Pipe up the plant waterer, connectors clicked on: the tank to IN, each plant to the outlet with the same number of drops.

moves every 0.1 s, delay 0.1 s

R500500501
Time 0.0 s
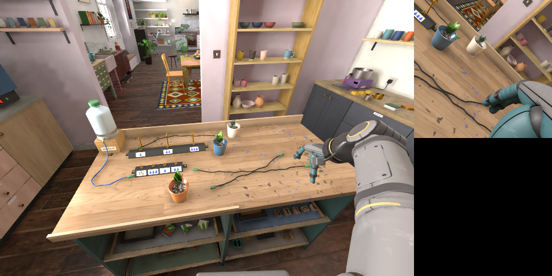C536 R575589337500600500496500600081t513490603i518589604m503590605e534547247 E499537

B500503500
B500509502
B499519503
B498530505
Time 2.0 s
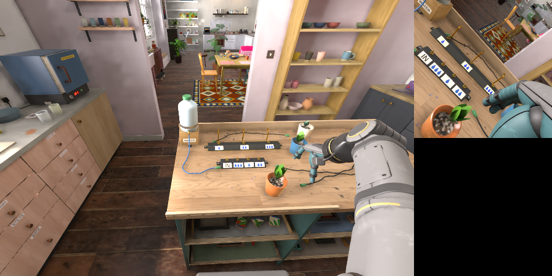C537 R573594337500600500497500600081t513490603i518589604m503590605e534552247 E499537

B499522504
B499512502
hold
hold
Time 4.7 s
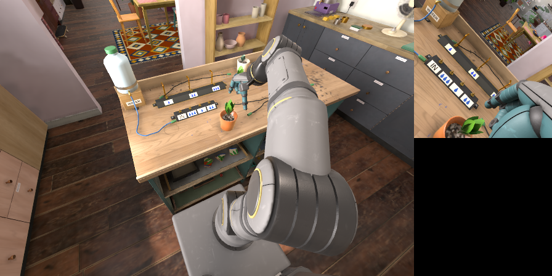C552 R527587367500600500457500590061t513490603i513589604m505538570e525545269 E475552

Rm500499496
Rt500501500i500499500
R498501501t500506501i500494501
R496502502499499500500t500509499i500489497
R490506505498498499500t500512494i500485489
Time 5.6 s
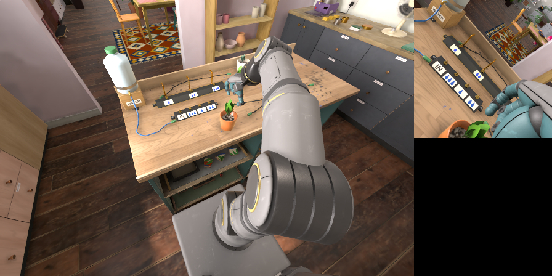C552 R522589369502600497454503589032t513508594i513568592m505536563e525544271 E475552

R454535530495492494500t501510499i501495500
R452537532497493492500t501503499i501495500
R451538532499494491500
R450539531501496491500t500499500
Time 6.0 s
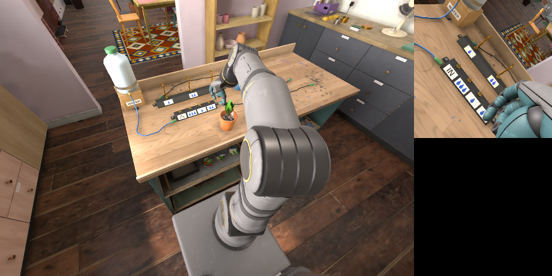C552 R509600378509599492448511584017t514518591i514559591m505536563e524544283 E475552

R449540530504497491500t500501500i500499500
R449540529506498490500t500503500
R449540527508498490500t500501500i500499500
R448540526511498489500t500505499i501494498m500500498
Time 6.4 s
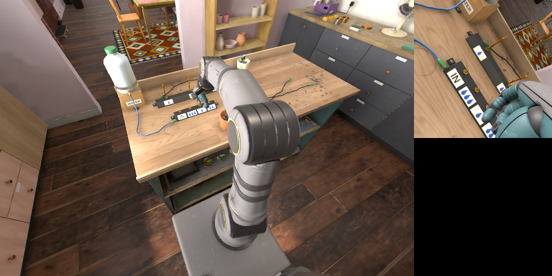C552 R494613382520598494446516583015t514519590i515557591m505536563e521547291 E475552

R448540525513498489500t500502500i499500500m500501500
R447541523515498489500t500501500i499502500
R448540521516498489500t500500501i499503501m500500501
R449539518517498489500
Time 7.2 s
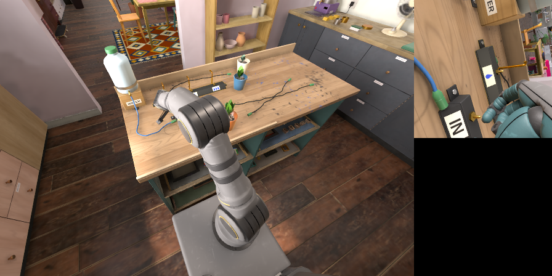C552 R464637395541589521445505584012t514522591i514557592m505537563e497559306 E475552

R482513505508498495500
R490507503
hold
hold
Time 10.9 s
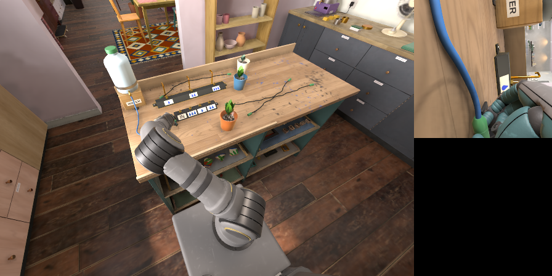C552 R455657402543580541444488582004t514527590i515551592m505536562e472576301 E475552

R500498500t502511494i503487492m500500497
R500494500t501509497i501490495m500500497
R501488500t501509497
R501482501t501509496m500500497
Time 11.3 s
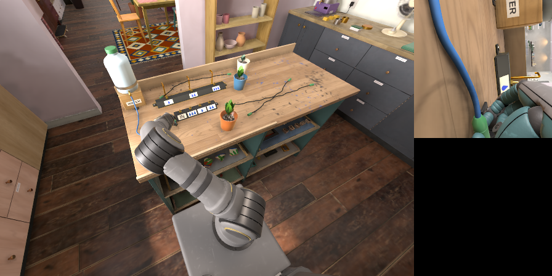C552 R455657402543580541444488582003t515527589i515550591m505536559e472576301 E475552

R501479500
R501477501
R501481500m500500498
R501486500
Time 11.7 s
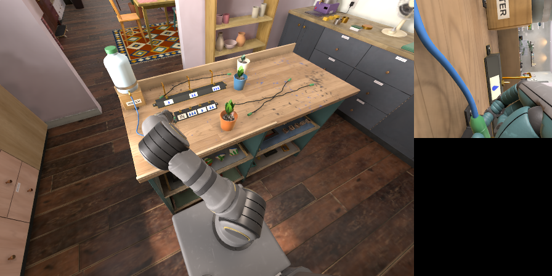C552 R455651402543580542444487582003t515527590i515549591m505536556e476571301 E475552

R501492500
Rm500501498
hold
hold
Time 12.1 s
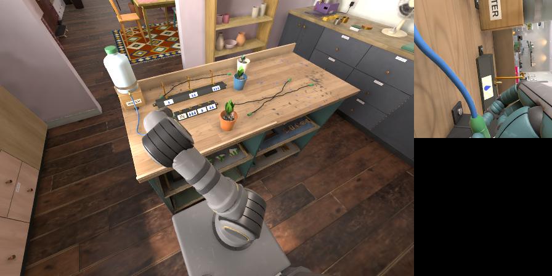C552 R455647402543580542444487582003t515527590i515549591m505537554e478569301 E475552

R501496501499500501500
R501492501499501503500
R502484501498503506500
R504476501498504510500
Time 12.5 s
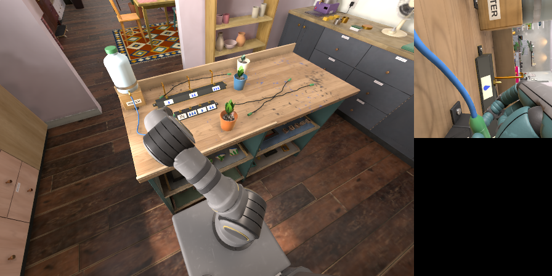C552 R455647402542581541444488582004t515527590i515549591m505538553e479568302 E475552

R506469502496506514500
R507464503495507518500
R508464504494509521500
R509467504494509522500
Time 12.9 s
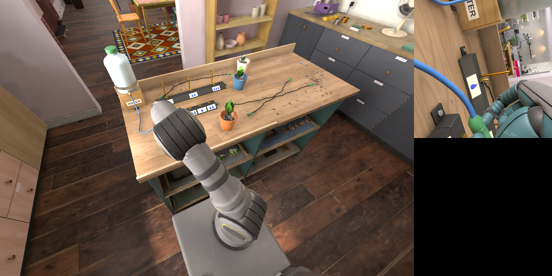C552 R456639402533587536451484586004t514527590i515549591m505538553e486562302 E475552

R511474505494509523500
R512481505494509523500
R512489506494510523500
R513494507494510523500
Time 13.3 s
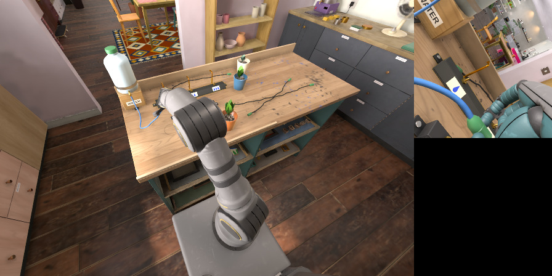C552 R458630403514595528464479591003t515527590i515549591m505538553e496557304 E475552

R513499507494510523500
R514502507494510523500
R513504506495510523500
R513505506496511523500
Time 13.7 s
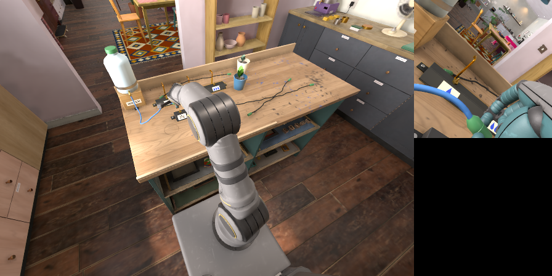C552 R464629404492597521480478595003t515527590i515549591m505538553e505556305 E475552

R513506505497511523500
R513507504498511523500
R513507503498511523500
R512507503498512523500
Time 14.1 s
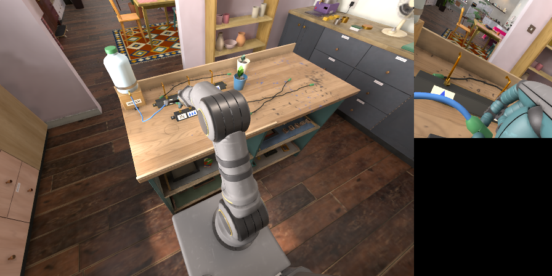C552 R467631405470593519497479598003t514528590i515549591m505538553e510555307 E475552

R512508501499512523500
R511508500500513522500
R512508498500513522500
R512508497501514522500
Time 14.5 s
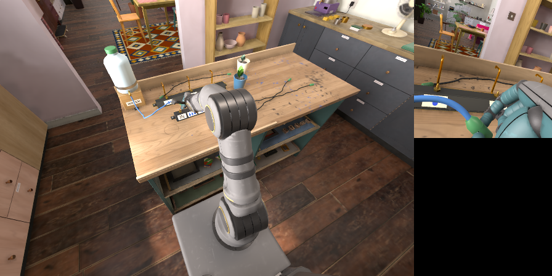C552 R470633406450584523515482597003t514528590i515549591m505538553e513555309 E475552

R512508496501514521500
R511509494501515521500
R510508493502515520500
R510508492502516520500
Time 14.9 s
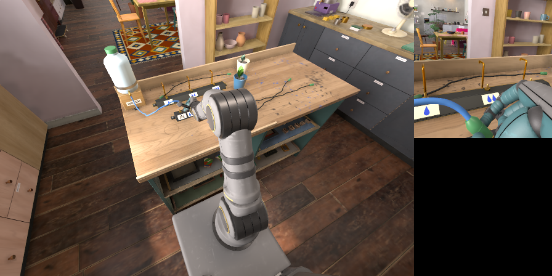C552 R473635405436570533533487593003t514528589i515549591m505538553e513556309 E475552

R510508492503516519500
R510508492503516519500
R509507493503515516500e491504502
R507505494502513514500
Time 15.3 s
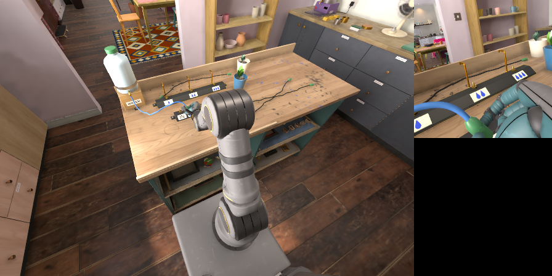C552 R476637403430554546551494586003t514528589i515549591m505538553e512556310 E475552

R505503496502510510500
R503503497501507507500
hold
R501501499
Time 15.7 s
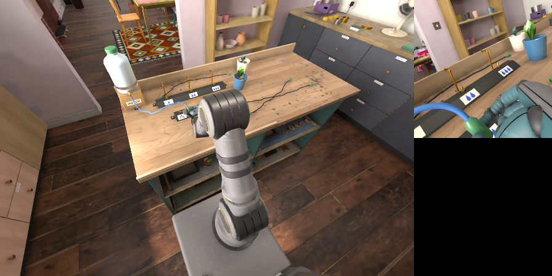C552 R478638402430544556562499578003t514528589i515549591m505538553e510557310 E475552

hold
hold
hold
R497500503
R492502507
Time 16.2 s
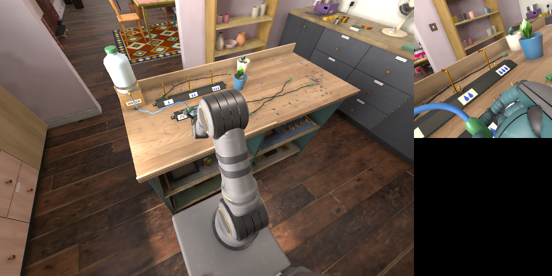C552 R478638401430543557563500578003t514528589i515549591m505538553e510557310 E475552

R483504514
R475506521
R470507525
R468508526t500508497
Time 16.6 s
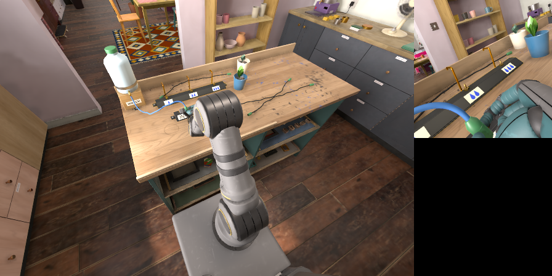C552 R473640406430543557563500578003t514528589i515549591m505538553e507560313 E475552

R471508524
R475509520i502490494
R483507514
R489505509t502508497
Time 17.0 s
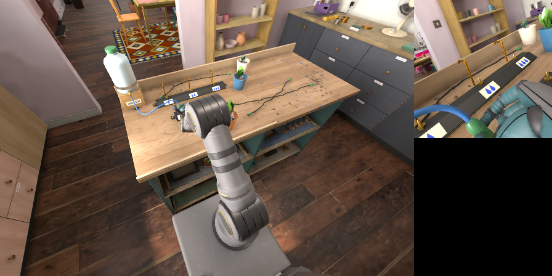C552 R464642412430543557563500578003t513528589i515549592m505538553e502566317 E475552

hold
R498501502
hold
hold
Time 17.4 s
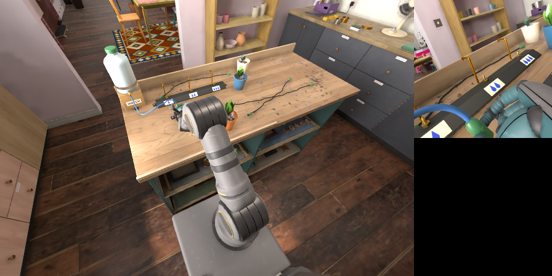C552 R461643415430543557563500578003t513528589i515549592m505538553e500568319 E475552

hold
R501502500
R501504500
R502506499
R502506499
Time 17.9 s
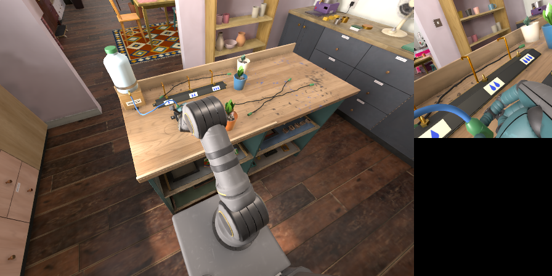C552 R461644415430543557563500578003t513528589i515549592m505538553e500568319 E475552

R503506499
R504504499
R505505499
R505506498t502508497
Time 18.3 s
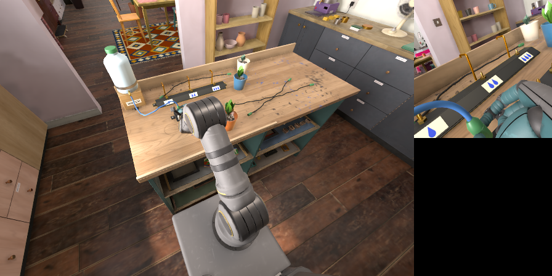C552 R462646414430543557563500578003t513528590i515549592m505538553e500569320 E475552

R504508499t502510495i502488492
R503510499t502513494i503486491
R502510500t502515492i502485489
R502509500t503517491i501484488
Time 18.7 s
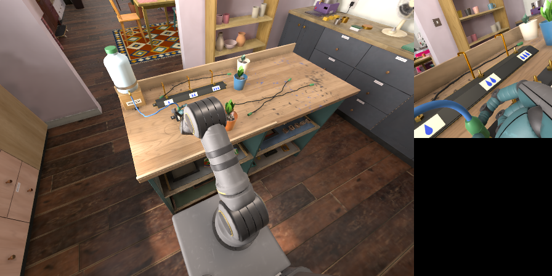C552 R460647415430542558563500577003t514527590i518548592m505538553e498570321 E475552

Rt503519489i503482486
R501505499t502521488i504481485
hold
hold
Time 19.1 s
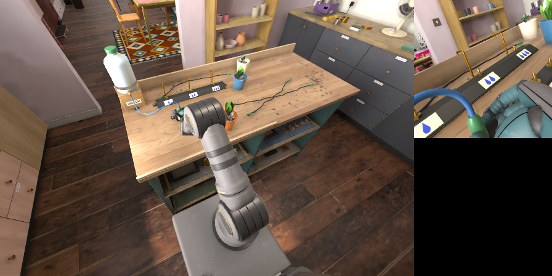C552 R463649414430542557563500578003t516527590i516549592m505538553e500571321 E475552

R501506499
R501508498
hold
hold
R501503499
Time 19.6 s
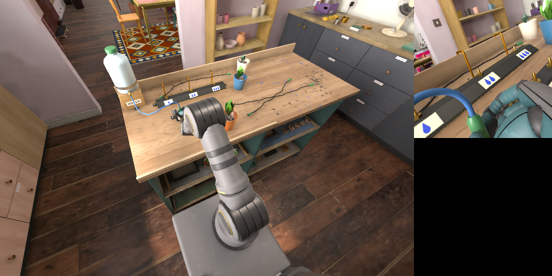C552 R462648419430542557563499578003t516527590i516549592m505538553e499570327 E475552

R501499499
R501498499
hold
R501498499
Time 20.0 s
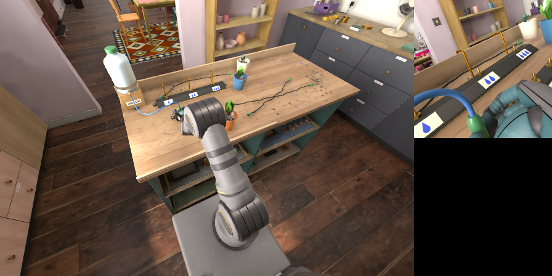C552 R463649414430543557563500578003t516527591i516549592m505538553e500571321 E475552

hold
hold
Rt500511494i502489493
Rt501500500i500499500
Rt500499500i500501500
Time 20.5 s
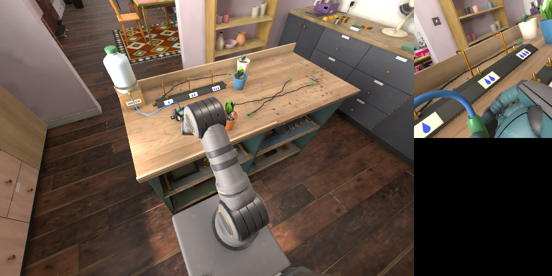C552 R463649414430543557563500578003t515528591i516549592m505538553e500571321 E475552

Rt500498500i500502500
Rt500498500i500502500
Rt500497500i500503500
Rt499495500i499506499m500499504
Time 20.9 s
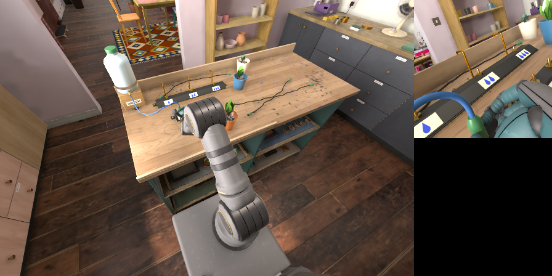C552 R463648414430543557563500578007t515525591i515552592m505538553e500570321 E475552

Rt499497499m500500505
Rm500500506
Rm500500505
R502499499m500500504
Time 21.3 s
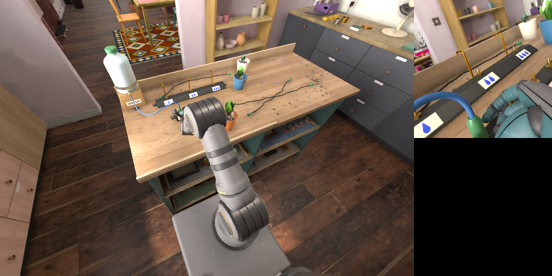C552 R463648414430543557563500578013t515522590i514557591m505537558e500570321 E475552

R504498498m500500503
R509496495
R514493494499500499500
R521487495497500497500
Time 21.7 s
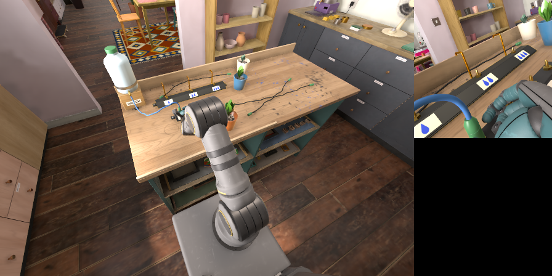C552 R464648413430543557563500578013t515522590i514557591m505537562e501570320 E475552

R528480498495500494500
R534473505492499490500
R538466513489498487500
R541463521487496485500
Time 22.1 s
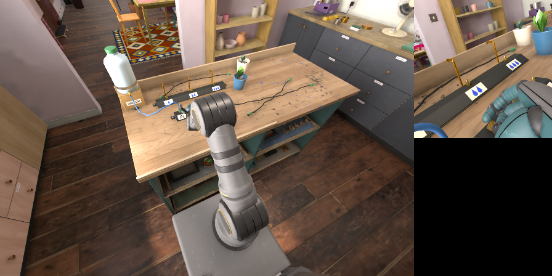C552 R472643412432549555563500578013t515522590i514557591m505537562e505564317 E475552

R542461525486495484500
R542464526486493484500
R539469523487493486500
R532476519490493490500
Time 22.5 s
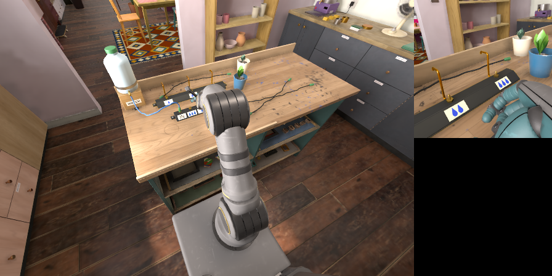C552 R486631420441569541558501581013t515522590i514557591m505537562e511559313 E475552

R524483513493495493500
R515490508495496496500
hold
R503498502499499499500
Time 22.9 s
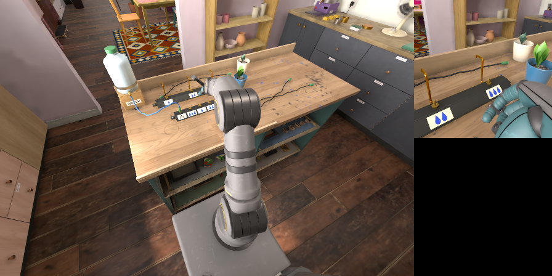C552 R493626423444576533554503584013t515522590i514557591m505537562e517559314 E475552

hold
hold
hold
B504498500
B515493500
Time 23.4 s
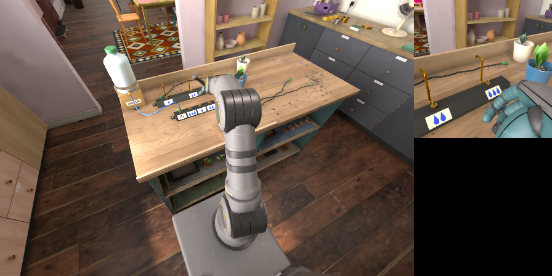C552 R494625424445577531553504585013t515522590i514557591m505537562e518559315 E475552

B530486500
R500502504 B541480500
B545478500
B541480500
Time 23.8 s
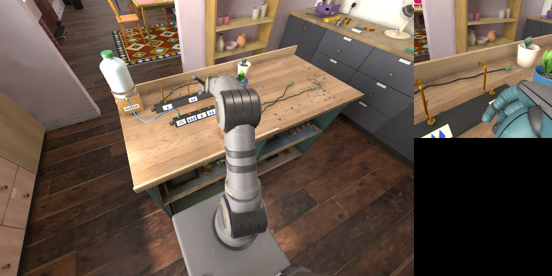C551 R494624430445577532554504584013t515522590i514557591m505537562e517558318 E475552

B530485500
B514493500
hold
hold
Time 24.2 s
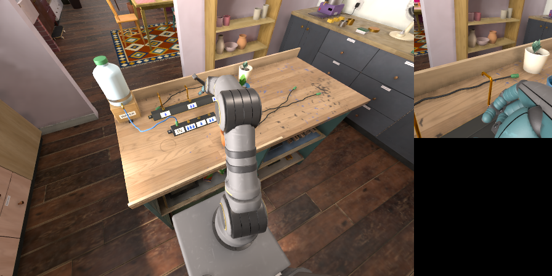C553 R491626421445577531553504584013t515522590i514557591m505537562e515558311 E475552

hold
hold
hold
hold
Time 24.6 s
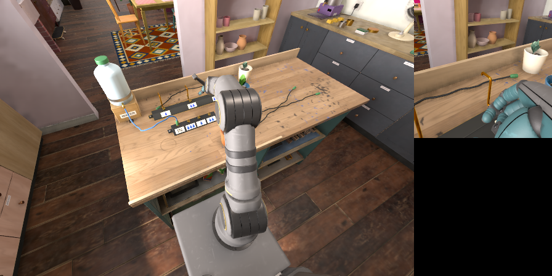C552 R492627424445577532554504584013t515522590i514557591m505537562e515560314 E475552

R503501500499499500500
R506502501498497499500
R511504501496495499500
R516505501494492498500
R523508501492488498500
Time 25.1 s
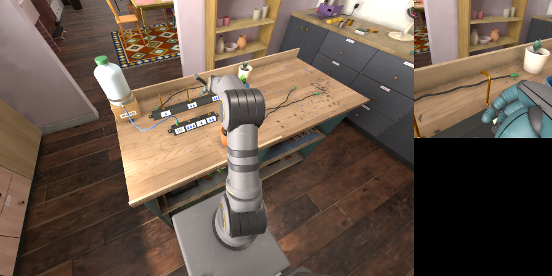C552 R494628424445578528551505586013t515522590i514557591m505537562e517561315 E475552

R530511501491484498500
R536514500491481500500
R541517498492480501500
R544521494495479504500
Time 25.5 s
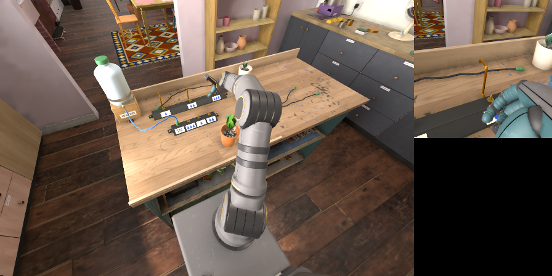C552 R503632423443581511536513592013t515522590i514557591m505537562e527564319 E475552

R546523490498480506500
R548526485502481508500
R549527481506482510500
R548528477509485511500
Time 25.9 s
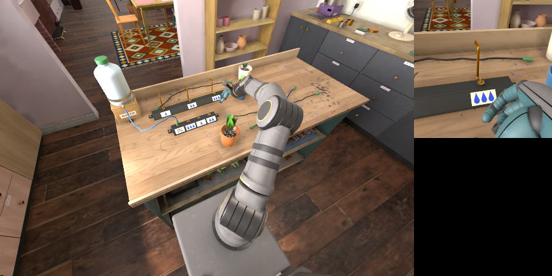C552 R517639419437578496515517598013t515522590i514557591m505537562e543572321 E475552

R546527476511487511500
R540523477511491510500
R532519480510494509500
R523513485508496507500
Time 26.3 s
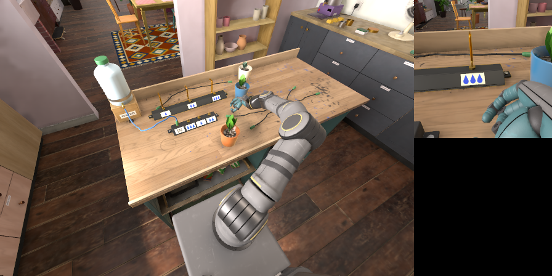C552 R531647412429571495500506600013t515522590i514557591m505537562e561582317 E475552

R515509489
R508504494503499502500
hold
hold
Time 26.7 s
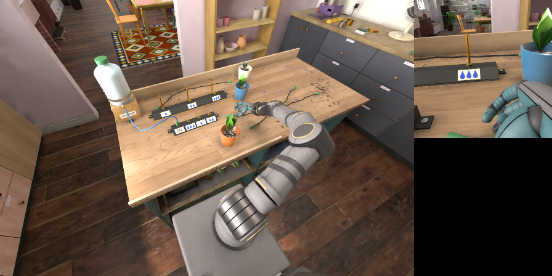C552 R536650409426567498497500600013t515522590i514557591m505537562e568588313 E475552

hold
R500500501
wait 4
R499500500
R498500500
hold
hold
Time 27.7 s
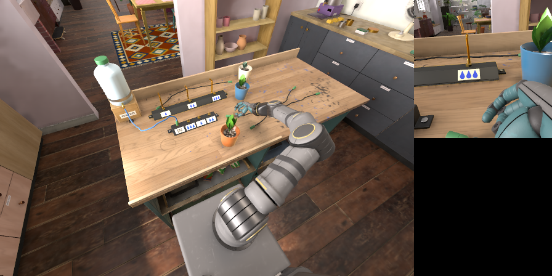C552 R536650408426567498497500600013t515522590i514557591m505537562e568588313 E475552

R499500500
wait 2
R497502500
R493504500500499500500
R486508501
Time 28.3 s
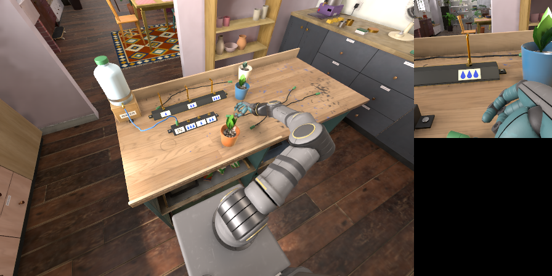C552 R536651408426567498497500600013t515522590i514557591m505537562e568588313 E475552

R481511502500498500500
R478514502
R480516502
R485515502
